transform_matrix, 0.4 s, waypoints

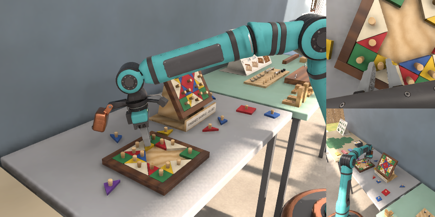R 733 361 40, -18 -11 -98, -52 86 0, 22. Base. Camera 268 1106 526, 44 -81 -39, -88 -48 1
matrix: -0.837 -0.517 -0.182 0.733 -0.505 0.856 -0.107 0.361 0.211 0.002 -0.977 0.040; gripper: 0.022
base: 0.000 0.000 0.000

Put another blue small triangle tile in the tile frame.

matrix: -0.837 -0.517 -0.180 0.753 -0.506 0.856 -0.106 0.359 0.209 0.002 -0.978 0.075; gripper: 0.034
